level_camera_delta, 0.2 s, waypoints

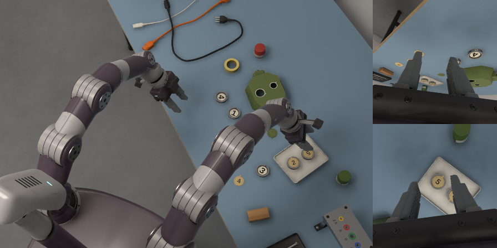R 270 1558 657, 50 87 -7, -14 1 -99, 52. L -150 1571 812, 45 86 -23, 43 2 90, 43. Camera 1692, -7 90 42, 100 8 0

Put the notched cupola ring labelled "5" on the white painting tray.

done
